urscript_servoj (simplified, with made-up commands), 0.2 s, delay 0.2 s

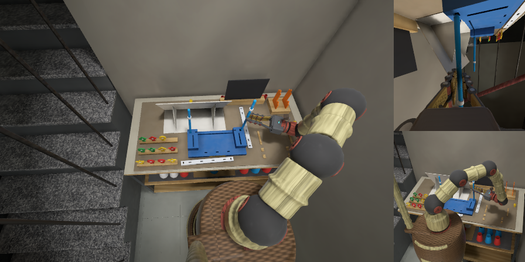R joints 49 57 26 80 67 97 16, 529 -188 215, 42 91 0, -91 42 0, 13. Torso joints 321. Base. Camera 42 176 1035, 48 -6 -88, -14 -99 0
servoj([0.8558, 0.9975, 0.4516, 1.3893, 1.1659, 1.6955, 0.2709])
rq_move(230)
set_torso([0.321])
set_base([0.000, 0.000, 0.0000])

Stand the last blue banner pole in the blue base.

servoj([0.8503, 1.0148, 0.4548, 1.3787, 1.1705, 1.6898, 0.2628])
rq_move(237)
set_base([0.000, 0.000, -0.0001])
